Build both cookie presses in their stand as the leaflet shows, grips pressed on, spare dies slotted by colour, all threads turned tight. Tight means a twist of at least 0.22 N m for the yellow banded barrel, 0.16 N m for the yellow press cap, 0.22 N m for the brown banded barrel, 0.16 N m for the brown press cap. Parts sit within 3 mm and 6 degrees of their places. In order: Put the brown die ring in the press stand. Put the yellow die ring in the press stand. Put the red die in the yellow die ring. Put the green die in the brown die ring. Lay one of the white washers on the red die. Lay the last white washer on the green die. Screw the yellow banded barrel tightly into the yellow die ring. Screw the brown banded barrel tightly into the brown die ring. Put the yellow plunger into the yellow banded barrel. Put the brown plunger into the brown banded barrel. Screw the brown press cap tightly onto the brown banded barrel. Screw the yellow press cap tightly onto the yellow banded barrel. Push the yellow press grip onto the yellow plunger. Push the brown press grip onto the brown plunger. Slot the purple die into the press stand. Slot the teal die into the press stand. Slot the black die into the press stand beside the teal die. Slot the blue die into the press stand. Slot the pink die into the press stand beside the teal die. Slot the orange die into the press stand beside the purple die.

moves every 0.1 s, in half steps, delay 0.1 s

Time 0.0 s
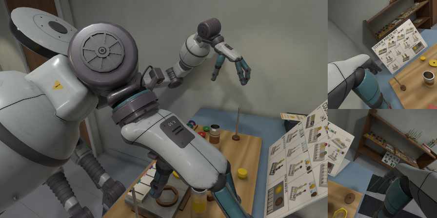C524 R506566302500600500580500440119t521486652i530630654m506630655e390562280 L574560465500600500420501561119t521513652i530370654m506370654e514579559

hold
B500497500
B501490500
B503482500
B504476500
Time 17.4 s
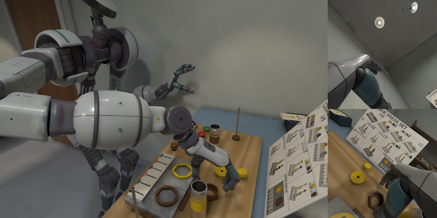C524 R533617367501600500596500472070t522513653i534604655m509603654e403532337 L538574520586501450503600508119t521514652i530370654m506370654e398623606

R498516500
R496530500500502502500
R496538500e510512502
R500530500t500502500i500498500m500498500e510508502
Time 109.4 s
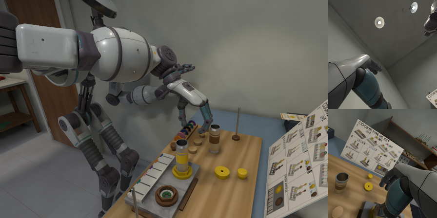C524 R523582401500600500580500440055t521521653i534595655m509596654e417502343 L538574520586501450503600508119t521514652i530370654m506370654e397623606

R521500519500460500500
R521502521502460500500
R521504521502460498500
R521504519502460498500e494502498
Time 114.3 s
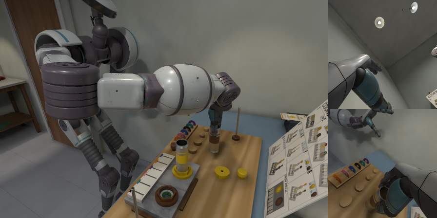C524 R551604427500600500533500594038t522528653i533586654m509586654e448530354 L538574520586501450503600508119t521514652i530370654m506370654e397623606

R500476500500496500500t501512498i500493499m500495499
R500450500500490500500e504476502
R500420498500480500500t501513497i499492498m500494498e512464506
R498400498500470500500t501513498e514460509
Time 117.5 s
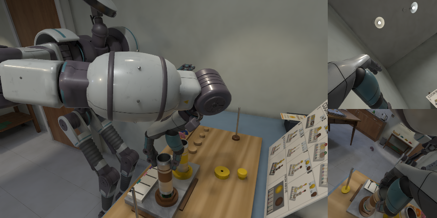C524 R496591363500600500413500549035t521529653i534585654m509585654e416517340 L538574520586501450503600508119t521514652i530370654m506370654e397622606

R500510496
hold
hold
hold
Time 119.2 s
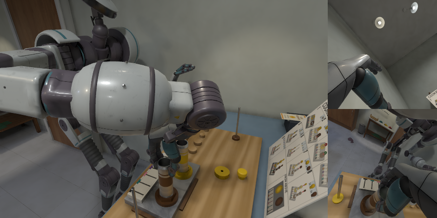C524 R496595362500600499444500583035t521530653i534585654m509585654e409520339 L538573520586501450504600508119t521514652i530370654m506370654e398623606

R500504500500602498500e394502490
R500504500500598498500 Le500502498
R500504498500594496500e396498498
R498504498500588496500
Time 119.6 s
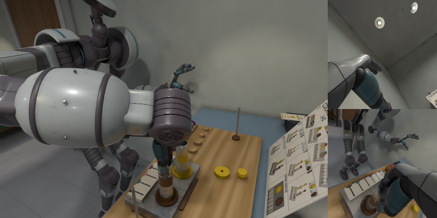C524 R496595362499600499513501599035t521529653i534585654m509585654e390521336 L538573520586501450504600508119t521514652i530370654m506370654e398622606

R498502500500584496500
R498504500502578498500t503517496m500492497
R498504500500574498500
R500504500500570498500e442494508
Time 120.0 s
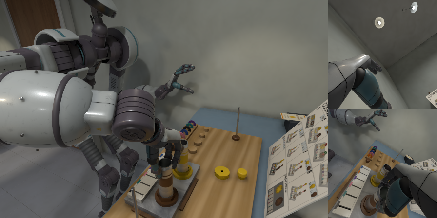C524 R496595362499600500566501575035t521529653i534585654m509585654e373521337 L538574520586501450503600508119t521514652i530370654m506370654e397622606

R498502500500566498500
R498502500500564498500
R498504500498562498500
R498504500498562498500
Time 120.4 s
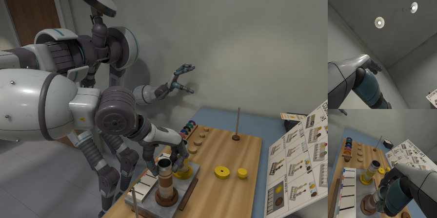C524 R496595362499600501593500537035t522529653i534585654m509585654e363520338 L538574520586501450503600508119t521514652i530370654m506370654e397622606

R500502502498560498500
R500502502498560500500e498496500
R500502500498560500500
R500502500498562500500
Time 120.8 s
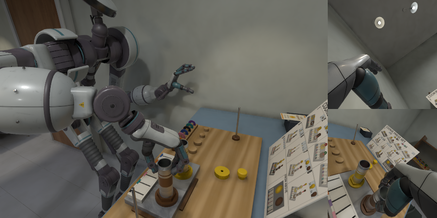C524 R496596362500600500600500495035t522529653i534585654m509585654e360520339 L538574520586501450503600508119t521514652i530370654m506370654e397622606

R500502502498564498500
R500502502498568498500e538490492
R500502502498572500500
R502500502500576502500
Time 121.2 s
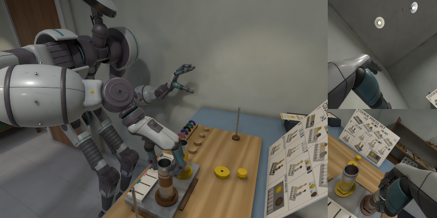C524 R495596362501600500588500452035t522529653i534585654m509585654e364520338 L538574520586501450503600508119t521514652i530370654m506370654e397623606

R502500502498578502500
R502502502498584500500e600484494
R502500502498588500500
R502500502498594502500t501517496e616486501
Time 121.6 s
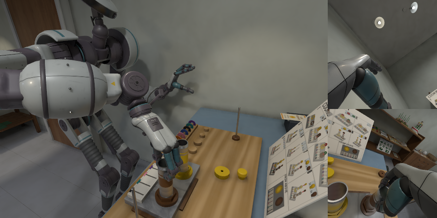C524 R495596362501600501550501413035t522529653i534585654m509585654e379518336 L538574520586501450503600508119t521514652i530370654m506370654e398623606

R502500502498598504500
R502500502498604504500e618502511
R502500502498600502500e607494516
R502500502498566502500
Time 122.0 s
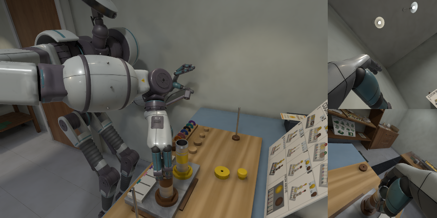C524 R495596362501600501484501401035t522529653i534585654m509585654e401517337 L538574520586501450503600508119t521514652i530370654m506370654e397623606

hold
hold
R498500502500500502500
Rt501513497i499493498m500494498
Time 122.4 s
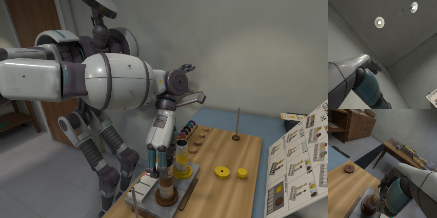C524 R496596362501600500456500410035t522529653i534585654m509585654e409516339 L538574520586501450503600508119t521514652i530370654m506370654e398623606

R502500500t500504499i500498499m500498499e504484502
R502500500500498500500t500499500i500501500m500501500e502478502
R500498500
Ri500501500m500501500
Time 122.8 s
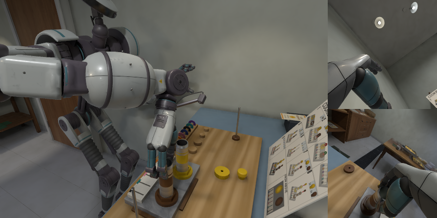C524 R496596362500600500456500410038t521528653i534586654m509586654e410513339 L538573520586501450504600508119t521514652i530370654m506370654e398623606

R500500498t500499500i500501500m500501500e500492500
R500500496500492500500t500497500i500503500m500503500e498482502
R500500496500456500500t500495500i500504500m500504500e464486495
R502498498502414500500t500497500
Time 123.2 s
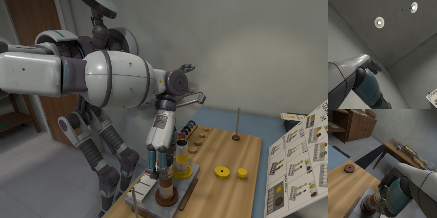C524 R496596362500600500459500409041t521526653i534588654m509588654e410512339 L538574520586501450503600508119t521514652i530370654m506370654e398623606

R498502500502390500500i500502500m500502500
R496498500500386500500i500501500m500501500
R496500500500388498500m500501500
R500502500502390498500i500501500e366520501 Le500502498
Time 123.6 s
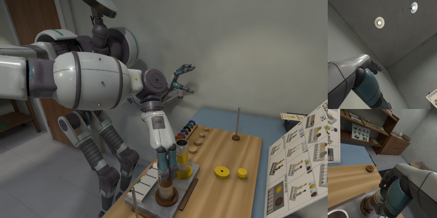C524 R496596362499600500525500403048t521523653i534591654m509591654e391512337 L538574520586501449504600508119t521514652i530370654m506370654e398623606

R500500500502398498500
R500498500502406496500
R498500498502414496500
R498500496502424498500e446506510 Le502500498
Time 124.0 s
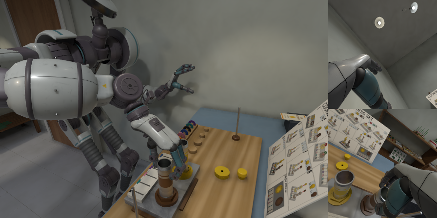C524 R496596362498600499583501444048t521523653i534592654m509592654e369516338 L538574520586501450503600508119t521514652i530370654m506370654e398623606

R500500498504430498500
R502498500504434498500
R500500500502436500500
R500500498502436500500
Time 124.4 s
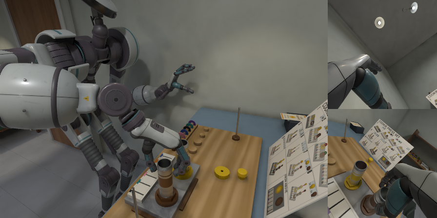C524 R496596362499600500600501492048t521523653i534592654m509592654e361517339 L538574520586501450503600508119t521514652i530370654m506370654e398623606

R500500498502436500500
R502500498502436500500e520514495 Le500500500
R502500502504432500500e528530493 Le500500500
R500500502504428500500
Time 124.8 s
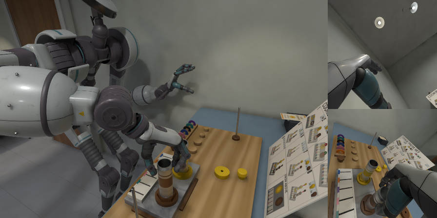C524 R496596362500600499593501536048t521523653i534592654m509592654e363518338 L538574520586501450503600508119t521514652i530370654m506370654e398623606

R500502500502424500500
R502500500502414500500
R502500502502402502500
R502500500502394502500e612504495
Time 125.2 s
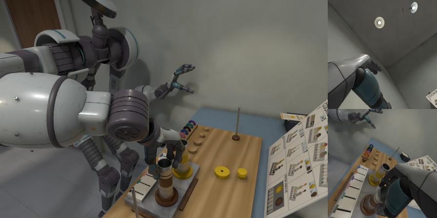C524 R496596362501600499561500579048t521523653i534592654m509592654e373523337 L538574520586501450503600508119t521514652i530370654m506370654e398623606

R502500500500388504500
R500500500500386504500e622498505
R500500502500386504500e618492511
R500498500500386504500e611476517
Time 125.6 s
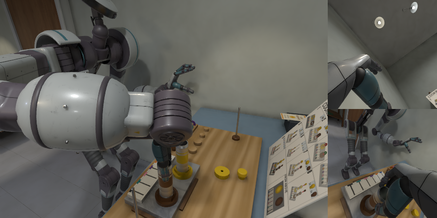C524 R496596362502600500488500599048t521523653i534592654m509592654e395524336 L538574520586501450503600508119t521514652i530370654m506370654e398623606

R500498500498386504500
R500500500498386504500e585482519
R500502500498386504500e567482517 Le502504502
R502496498496386502500e557452518
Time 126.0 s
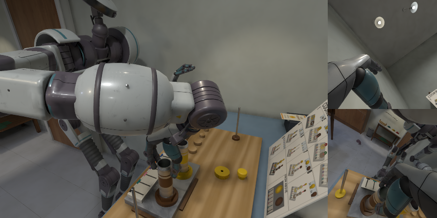C524 R496596362501600501420500561048t521523653i534592654m509592654e413521340 L538574520586501450503600508119t521514652i530370654m506370654e397622606

R500498500496390502500e537442516
R500492500498426502500
R498500500498468502500
hold
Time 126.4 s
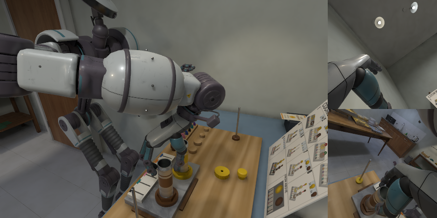C524 R496595362500600501400500494048t521523653i534592654m509592654e421512342 L538574520586501450503600508119t521514652i530370654m506370654e398623606

hold
hold
hold
Rt500503500i500497500m500498500
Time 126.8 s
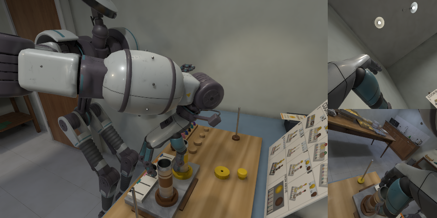C524 R496596362500600500400500492048t521523653i534592654m509592654e421512342 L538574520586501450503600508119t521514652i530370654m506370654e398623606

R500500500500502500500t500505500i500495500m500496500
Rm500496500
Rt500504500i500496500m500496500
Rt500503500i500496500m500496500
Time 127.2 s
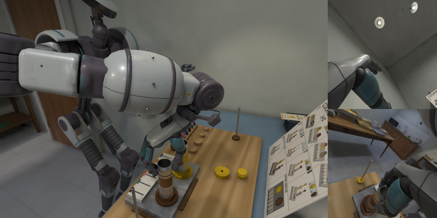C524 R496596362500600500400500492041t521527653i534588654m509589654e421512342 L538574520586501450503600508119t521514652i530370654m506370654e398623606

Rt500498500i500495500m500496500
Rt500502500i499499500m500499500
R500500500500504500500t501510498i499497499m500497499
R500502500500516500500t502519496i499495498m500495498
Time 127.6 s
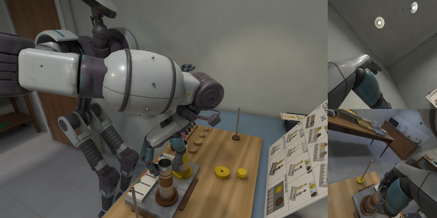C524 R496596362500600500400500493038t521527653i534585655m509586654e421512342 L538574520586501450503600508119t521514652i530370654m506370654e398623606

R500502500500534500500t502519496i499492498m500493498e500500500
R500502500500566500500t502518496i499491498m500492497
R500502500500596500500e474514491
R498502500500610500500m499491497
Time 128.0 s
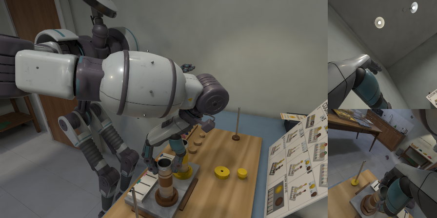C524 R496596362500600500403500526035t521530653i534585654m509586654e421513342 L538574520586501450503600508119t521514652i530370654m506370654e398622606

R498502500500612498500e441512484
R498502500502612498500 Le500502498
R498502500502610498500e415508483
R498504500502606498500
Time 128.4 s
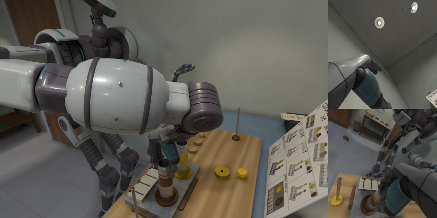C524 R496596362499600499450500587035t521530653i534585654m509585654e410515339 L538574520586501450503600508119t521514652i530370654m506370654e398622606

R500502500500602498500e396504488
R498504500502598498500
R500502500502594496500e396504496
R500502500500588496500
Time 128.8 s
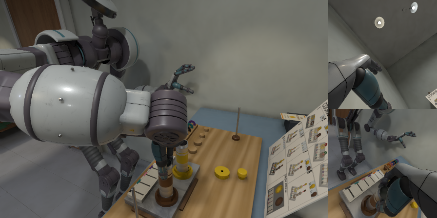C524 R496596362499600499519501598035t521530653i534585654m509585654e392517337 L538574520586501450503600508119t521514652i530370654m506370654e398623606

R500502500500584498500
R500502502500578498500e420502505
R500502500500574496500
R500502500500570496500
